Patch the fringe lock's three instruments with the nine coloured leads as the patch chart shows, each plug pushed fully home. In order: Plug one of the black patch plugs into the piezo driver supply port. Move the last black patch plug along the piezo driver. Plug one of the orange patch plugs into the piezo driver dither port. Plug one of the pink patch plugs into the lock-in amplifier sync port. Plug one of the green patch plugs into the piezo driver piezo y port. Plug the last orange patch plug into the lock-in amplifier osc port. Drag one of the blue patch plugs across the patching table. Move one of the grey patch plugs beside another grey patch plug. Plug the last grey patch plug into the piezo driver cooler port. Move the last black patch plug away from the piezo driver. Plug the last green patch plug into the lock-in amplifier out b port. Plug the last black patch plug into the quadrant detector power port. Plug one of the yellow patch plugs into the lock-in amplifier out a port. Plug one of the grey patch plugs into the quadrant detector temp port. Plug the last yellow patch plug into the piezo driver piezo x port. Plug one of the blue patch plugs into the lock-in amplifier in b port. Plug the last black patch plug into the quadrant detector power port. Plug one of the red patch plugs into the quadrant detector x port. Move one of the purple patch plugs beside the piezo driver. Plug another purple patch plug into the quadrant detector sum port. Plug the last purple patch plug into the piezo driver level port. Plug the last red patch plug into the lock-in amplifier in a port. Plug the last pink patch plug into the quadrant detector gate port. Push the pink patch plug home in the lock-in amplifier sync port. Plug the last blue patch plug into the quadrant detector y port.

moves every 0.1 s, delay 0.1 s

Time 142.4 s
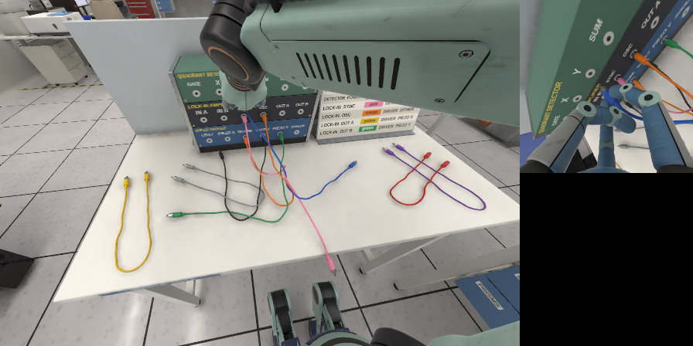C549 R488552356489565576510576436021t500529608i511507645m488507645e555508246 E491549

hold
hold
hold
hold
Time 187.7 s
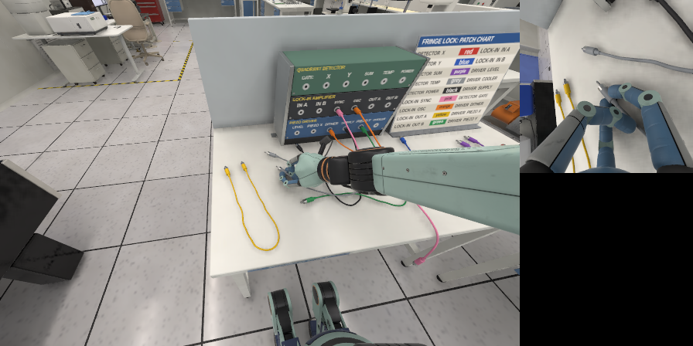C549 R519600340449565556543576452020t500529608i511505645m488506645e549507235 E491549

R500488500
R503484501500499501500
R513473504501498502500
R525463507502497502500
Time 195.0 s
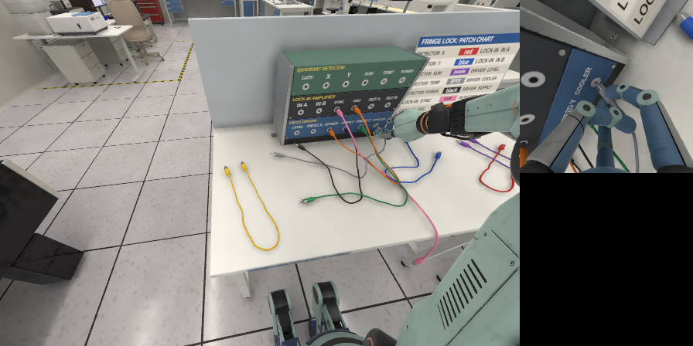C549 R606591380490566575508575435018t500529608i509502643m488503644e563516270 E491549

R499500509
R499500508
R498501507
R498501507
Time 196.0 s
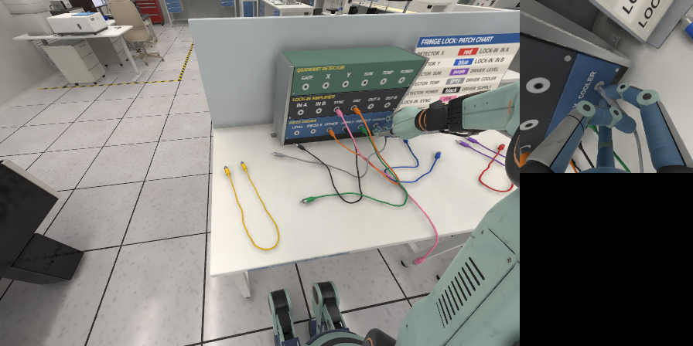C549 R606590382490566575508575435018t500529608i510502643m489504644e563517271 E491549

hold
R498501507
R498501507
hold
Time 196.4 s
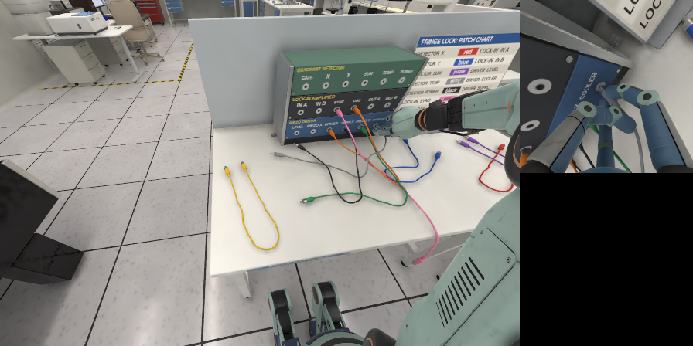C549 R606590382490566575508575435018t500529608i510502643m489504643e563517272 E491549

hold
hold
R498501506
hold
R498501507
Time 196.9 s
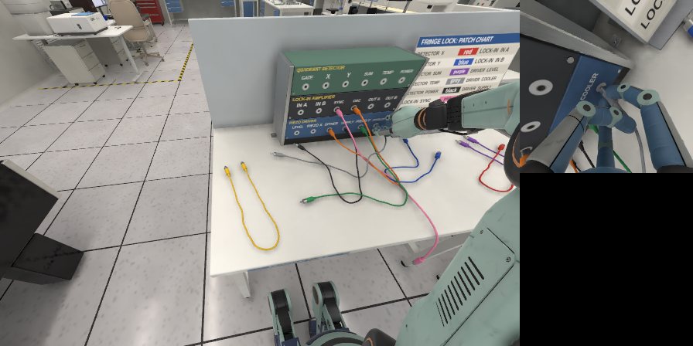C549 R606590383490566575508575435018t500529608i510503643m489504643e563517272 E491549

R498501508
hold
R498501506
R499501506
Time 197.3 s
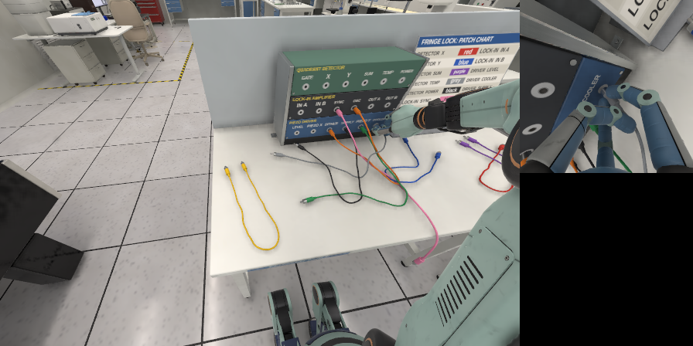C549 R606590384490566575508575435018t500529608i510502643m490503643e563517272 E491549

R499501505
hold
hold
Ri508504499m492504499
hold
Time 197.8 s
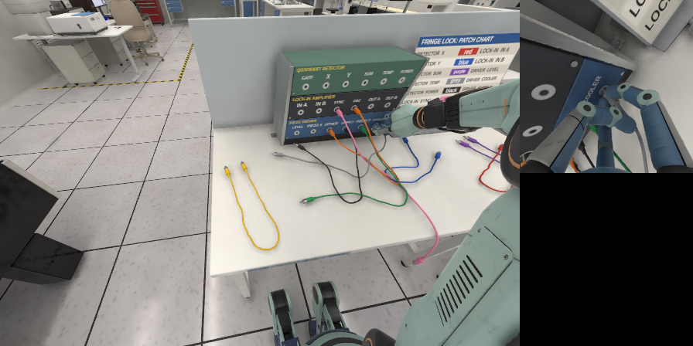C549 R606590384490566575508575435018t500529608i510502643m490503643e563517272 E491549

hold
Ri508505499m491505499
Ri502503502m498503502
Ri499502503m502501503
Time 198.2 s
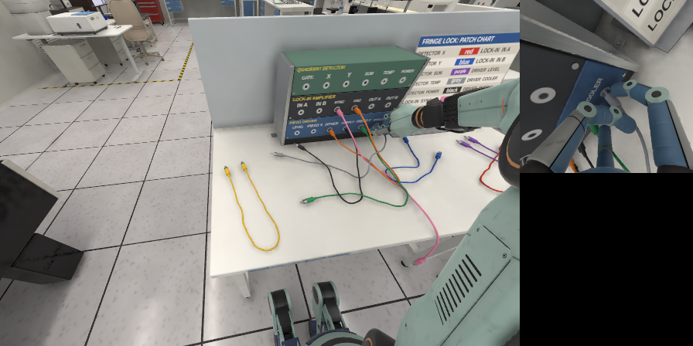C549 R606590385490566575508575435030t500529608i518507641m481508641e564517272 E491549

Ri494500502m507499502
Ri496500502m505499502
Ri498500502m502500502
hold
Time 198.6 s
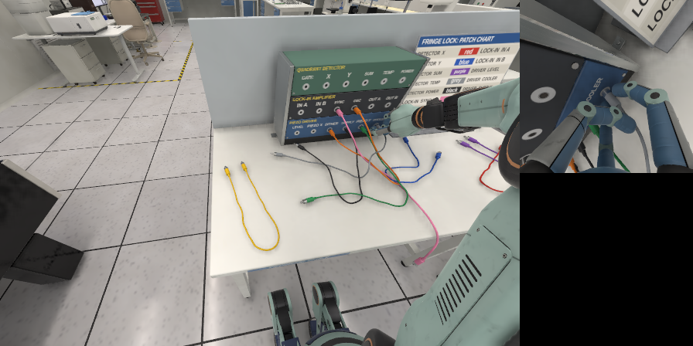C549 R606590385490566575508575435027t500529608i515508645m485508645e564517272 E491549

hold
hold
R501490492
R502477483
R501466474500500499500
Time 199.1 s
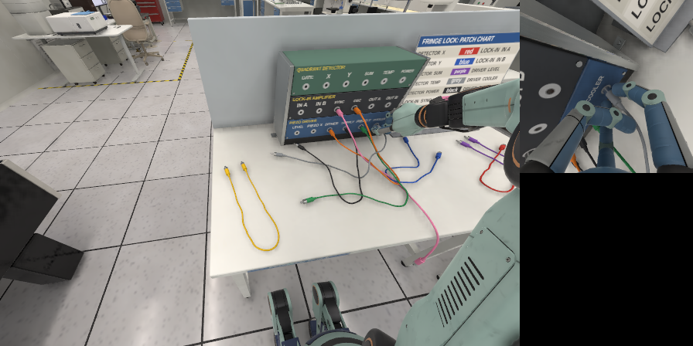C549 R606583380490565575508576435027t500529608i516509646m485509646e562515269 E491549

R499459471499498499500
R493450478498496498500
R488443488497495498500
R485441495497494498500
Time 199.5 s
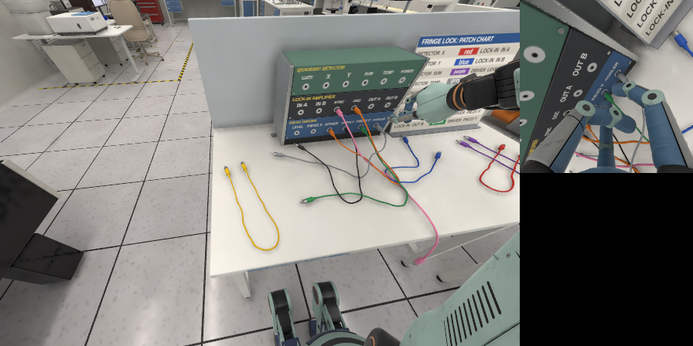C549 R603564372488567573513574434027t500529608i515509646m485509646e555511260 E491549

R485441497497494497500
R484440498497494497500
R481442498498493497500
R473449497498493497500
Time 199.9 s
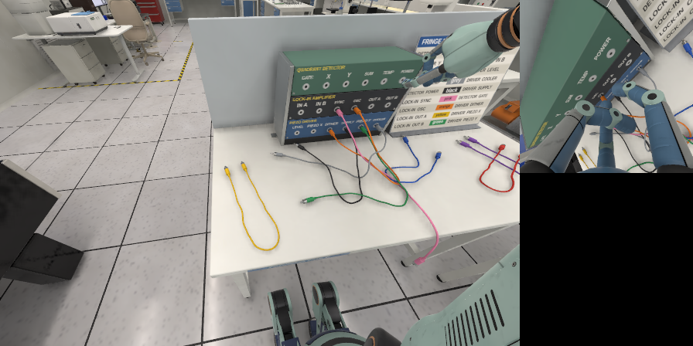C549 R596538371485571569523570433027t500529608i515509646m485509646e555511258 E491549

R462457495498492497500
R451472493499492497500
R444487492499493497500
R440496491499493497500
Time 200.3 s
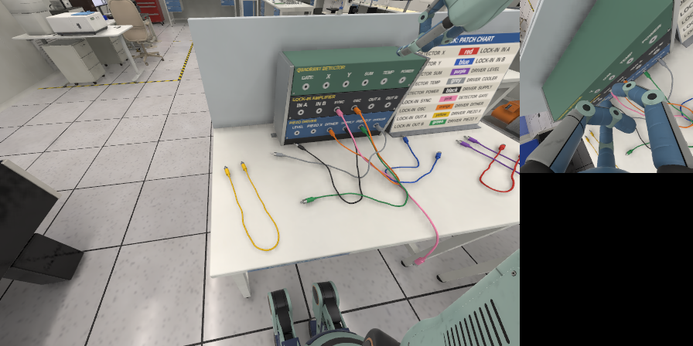C549 R576525368482573566534567434027t500529608i515509646m485509646e550510254 E491549

R442502492499493497500
R446515492499492497500
R451529493499492497500
R466543495499492497500
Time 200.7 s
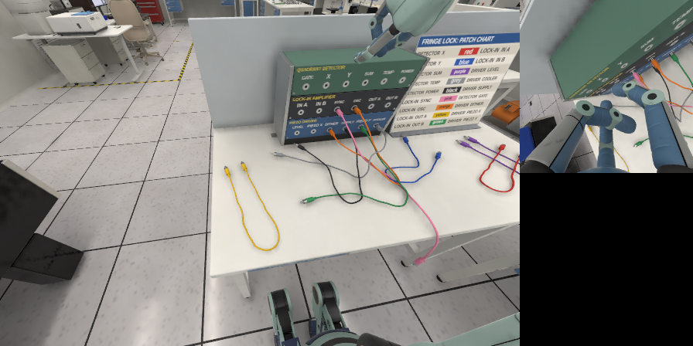C549 R550534364478575562546564438027t500529608i515509646m485509646e547508243 E491549

R478554497500492497500
R485560498500493497500
R487560498500493497500
R488560498500493497500
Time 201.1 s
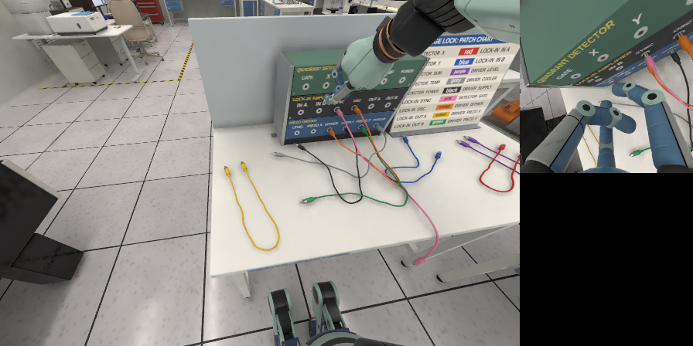C549 R544557363476576560554562443027t500529608i515509646m485509646e547507239 E491549

R488560498500493497500
R488558499500493497500
R489556499500494497500
R491547498500495498500
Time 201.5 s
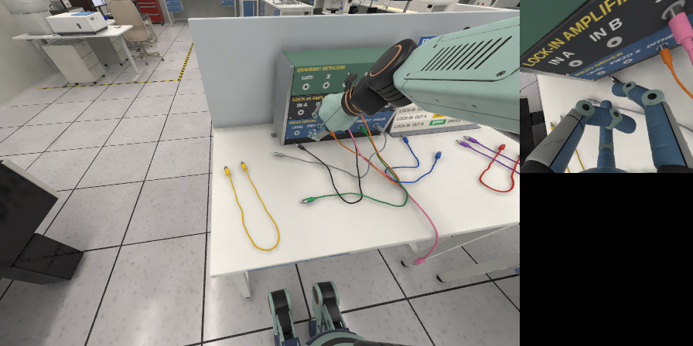C549 R538582362474577558563559449027t500529608i515509646m485509646e548507243 E491549

R493534498501496499500
R496517499501498499500
R499506500
hold
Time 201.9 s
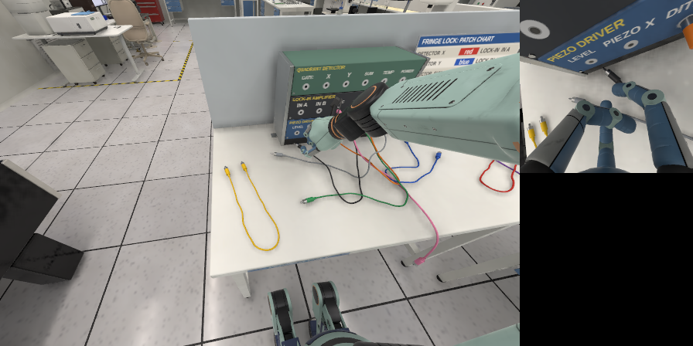C549 R536591362473577557565559452027t500529608i515509646m485509646e549508246 E491549

hold
R500499500497502501500
R500498500495505502500
R501497501493508503500
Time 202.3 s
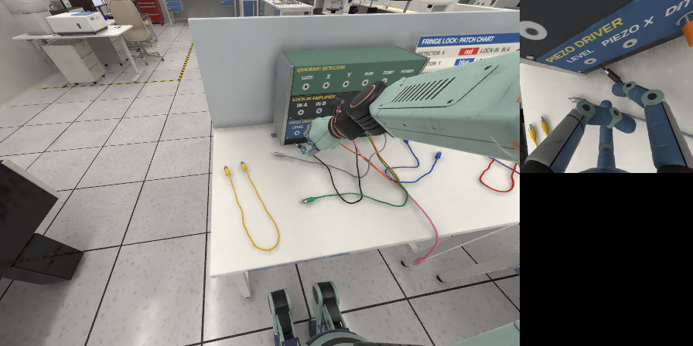C549 R536591362474579555563558447027t500529608i515509646m485509646e549508247 E491549

R501497501493510503500
R501498501493510502500
R501498501495508501500
R500499500497504501500
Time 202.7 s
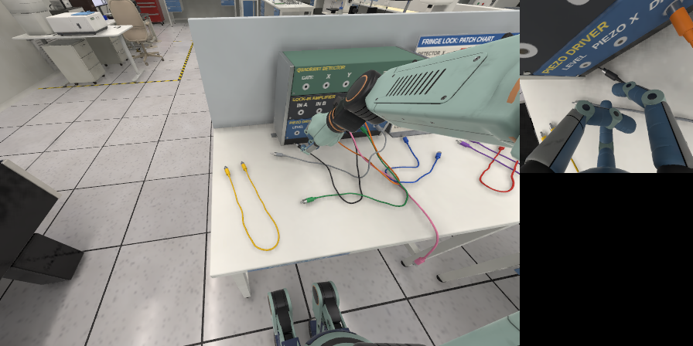C549 R537590362478583551553554434027t500529608i515509646m485509646e549508248 E491549

hold
R500500500
hold
R500501501
R500507507502500502500
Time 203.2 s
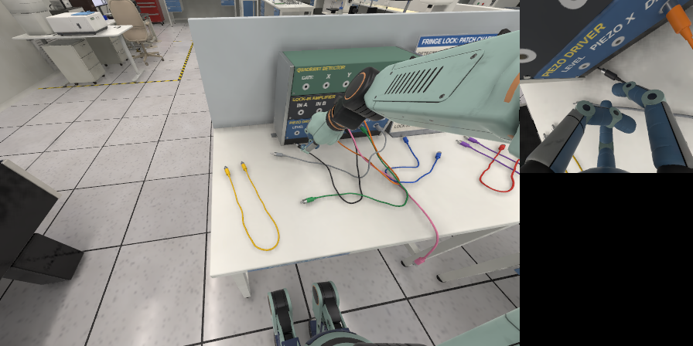C549 R537590362478584550552554433027t500529608i515509646m485509646e549508249 E491549

R499514513505499503500
R499519517506500503500
R499521517506500503500
R499520511
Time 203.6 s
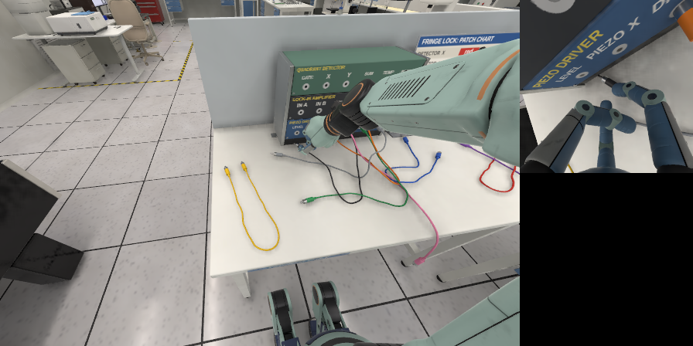C549 R536597368475579555550560437027t500529608i515509646m485509646e549510255 E491549

R500517505
R499509501
R500505500500501500500m498506503
Ri499504502m498511504
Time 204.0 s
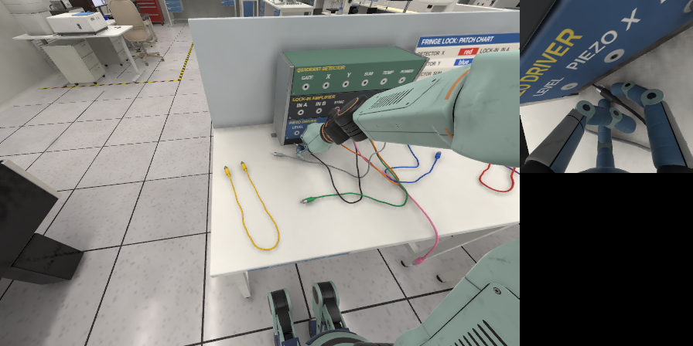C549 R536601370474578557549562438024t500529608i515506646m487503644e549511258 E491549

Ri499507503m498514505
Ri489500500m511504500
R499505501i482494490m518499492
Ri483495490
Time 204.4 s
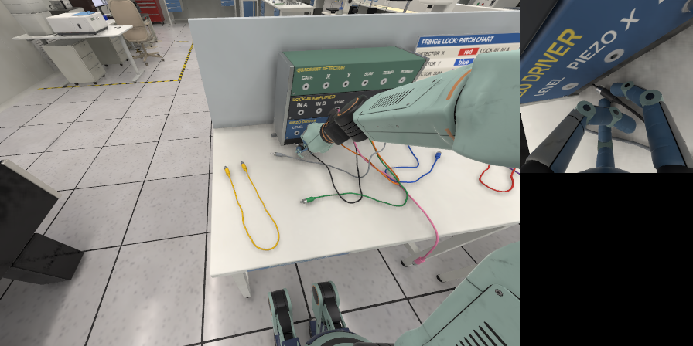C549 R536601370474578557549562438021t500529608i513506647m489504645e549511258 E491549

Ri485498491m513501493
Ri485500493m512503496
Rm511503496
hold
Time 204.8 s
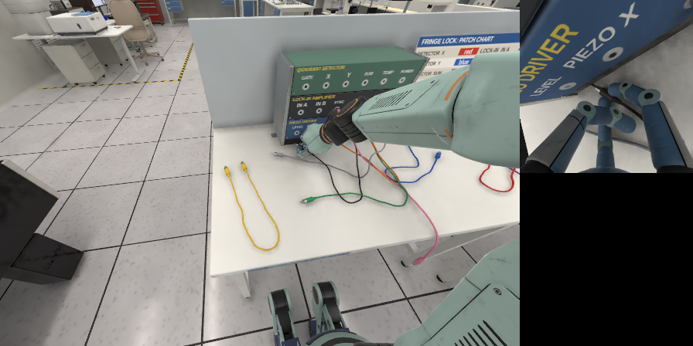C549 R536602370474578557549562438019t500529608i513504645m491502643e549511258 E491549

Ri485501494m510503497
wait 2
R500501499
R500500497
R500498495
R501496493
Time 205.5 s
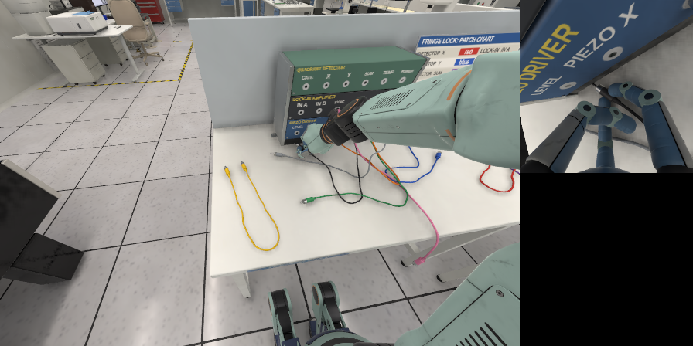C549 R536601369474578557549562438020t500529608i512505645m490503644e549510257 E491549

R501494491
R502491487i487497494m513501495
R504483476m513500494
R505475464500499500500i487496494
